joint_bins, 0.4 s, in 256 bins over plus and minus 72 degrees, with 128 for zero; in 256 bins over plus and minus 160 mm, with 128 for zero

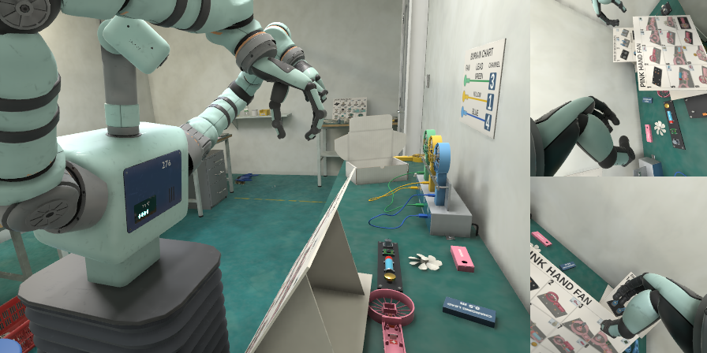R joints 145 56 -92 109 -111 103 -123, 431 -53 414, 0 0 -100, 99 -15 0, 35, tips 12 15 104, 18 63 106, 4 63 105. L joints -32 114 83 114 -99 90 146, 404 304 433, 30 30 -90, -70 71 0, 13, tips 14 -22 90, 14 -57 92, 6 -37 62. Torso joints 222. Base. Camera 553 -542 485, -33 91 -27, 94 32 -7

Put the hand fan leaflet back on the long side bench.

113 122 126 118 122 112 125 139 128 125 128 128 132 128 128 132 128 128 128 128 128 128 128 128 41 128 128 128 128 128 128 128 128 128 128 128 128 128
